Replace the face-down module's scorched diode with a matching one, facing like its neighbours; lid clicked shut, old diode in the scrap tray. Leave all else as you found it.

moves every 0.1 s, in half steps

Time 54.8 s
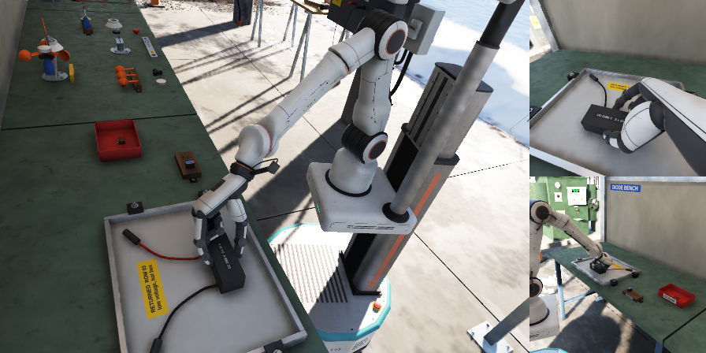C539 R500672382521584450407502464031t528531676i533602678m509564590r486561580l469559572e585557472

hold
hold
R500498502500500500500
hold
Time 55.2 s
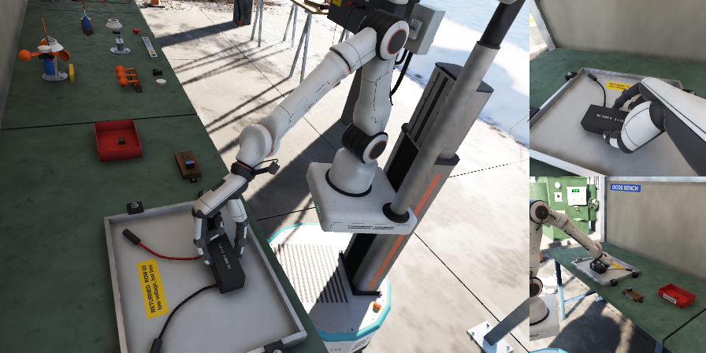C539 R500672382521584451406503465031t528531676i534602678m509564590r486561580l469559572e585557472

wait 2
Rt500548484
R502498498496494502500t499524495i494477494
R504496492494490504500t499500500i500500501
R506496490494490504500t500499500i501501500
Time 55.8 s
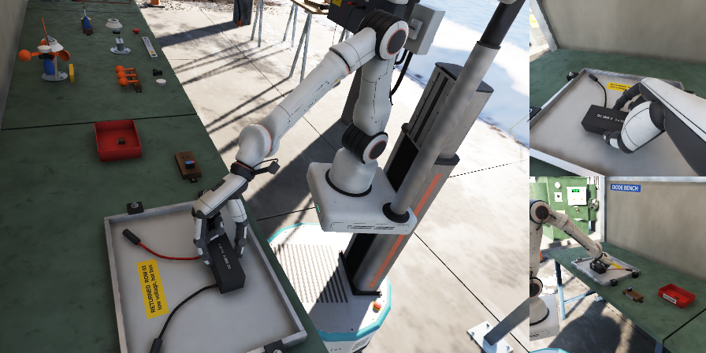C539 R500671382521584450407502463032t526530677i531603679m509564590r486561580l469559572e584557472

Rt501499500i502502500
Rt502499500i502501500r501500500l499500500
Rt501497500i501503500m500500501r501500501l500500501
Rt498487499i498512500m500498507r500499503l500498505
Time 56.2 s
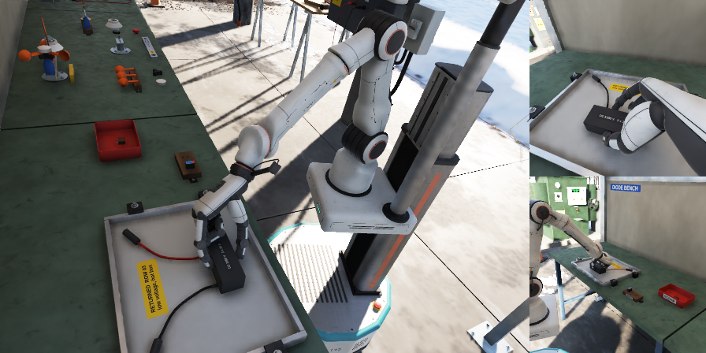C539 R500671381522584450408500461036t527528677i535606679m509564590r487561580l468559572e584557472

Rt496488500i494514500m500499508r499497511l501499504
Rt496492500i491509500m500500508r499499510l502498508
Rt497499500i492502499m500500508r499499508l501500505
Rt498501500i494498499m500499507r500500509l500500504
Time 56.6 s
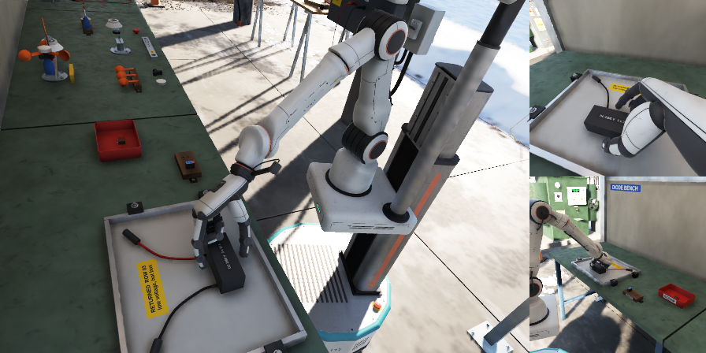C539 R500671381522584450408500461053t523516677i525618679m509563600r486558590l469557580e584557472

R500500502i496497499m500499505r500499509l500500502
Rt499501500r500499508l501500502
hold
Rm500500501r500500503l501499502
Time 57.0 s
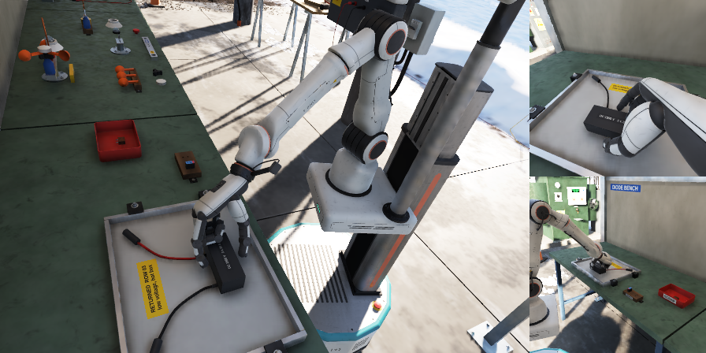C539 R500671381522584450408500461050t522518676i522615678m509562605r486556600l470557583e584557472

Rt500499500i500501500r500501501
R502490502t500498500r500501500
R502470502t500499500r500501499
R502442504t500496500i500504500r500501497
R506420508t499500500i500501500r500501496
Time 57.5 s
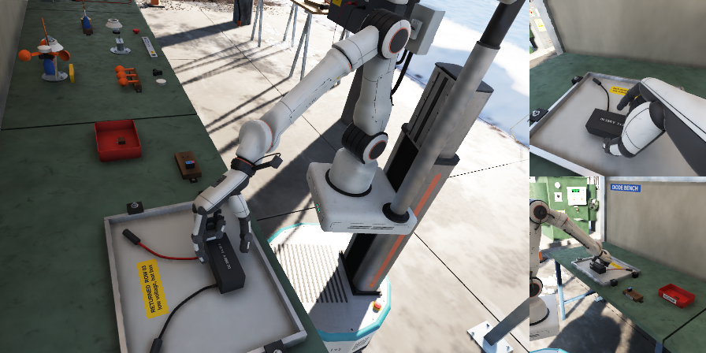C539 R500665381522583449408500461052t522516676i521617678m509562606r486558599l470556584e587556474

R514404516t500495500i500505500r500500497
R520396524t500500501i500499500r500500497
R524400526t500494500i500505500r500499498
R522414524t500499500i500500501r500499498
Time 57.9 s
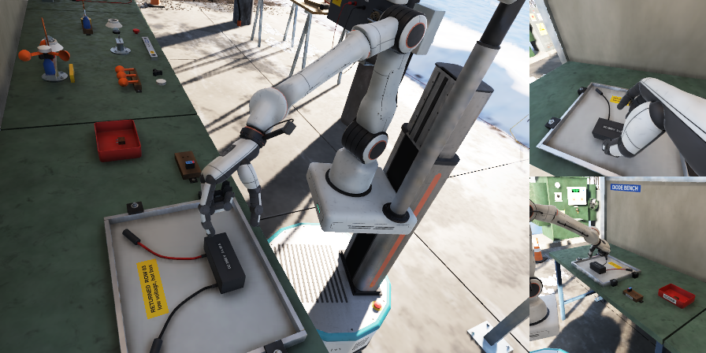C539 R504644385521583449408500461057t521513677i521619678m509562606r486558595l470556584e601554482

R518436520t500494499i500506500
R512454516t500495500i500505500
R508474510
R504488504
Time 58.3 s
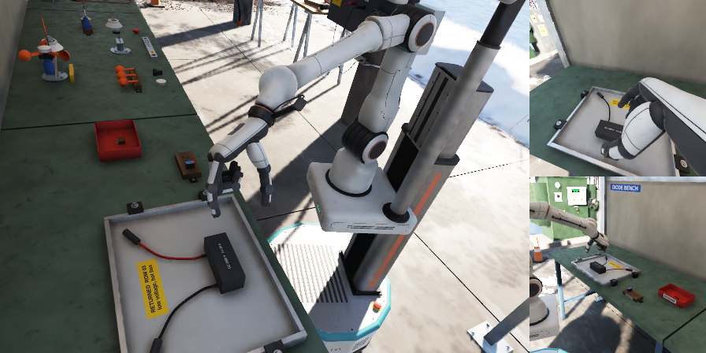C539 R507634388522583449408500461066t521506677i521626678m509562606r486557594l470556584e607554486

Ri500501500
hold
hold
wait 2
R502500500
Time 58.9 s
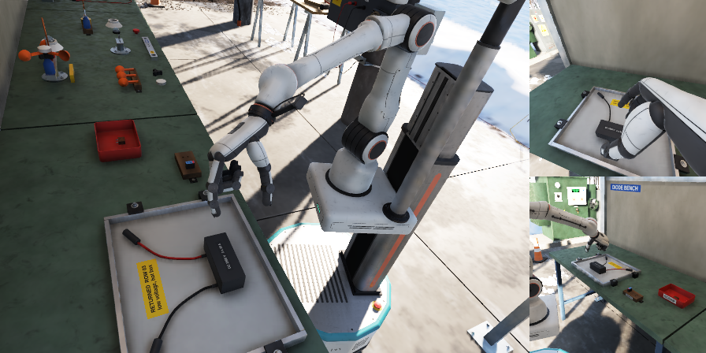C539 R507634388522583449408500460067t521506677i521627678m509562606r486557594l470556584e607554486

hold
hold
hold
hold
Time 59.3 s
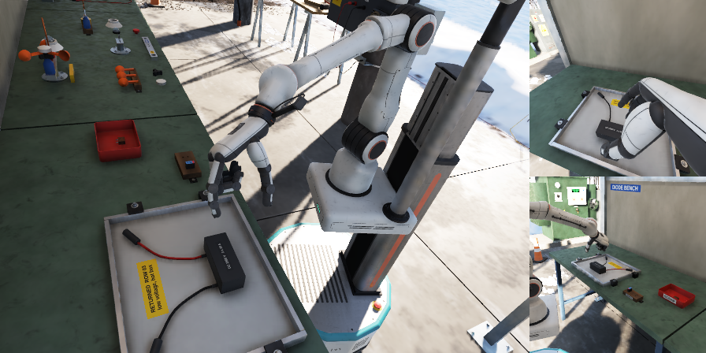C539 R508634388522583449408500460067t521506677i521627678m509562606r486557594l470556584e607554486

hold
hold
hold
hold
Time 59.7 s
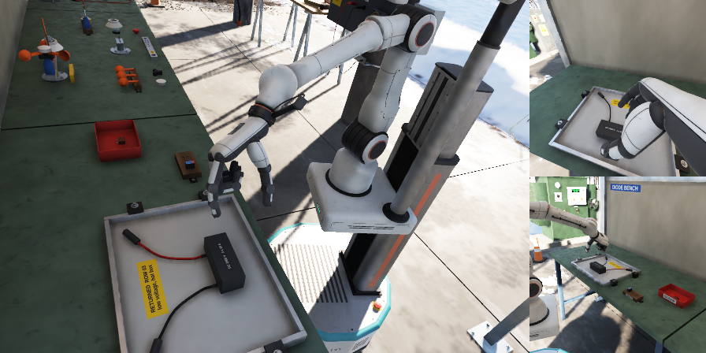C539 R508634388522583449408500460067t521506677i521627678m509562606r486557594l470556584e607554486

done
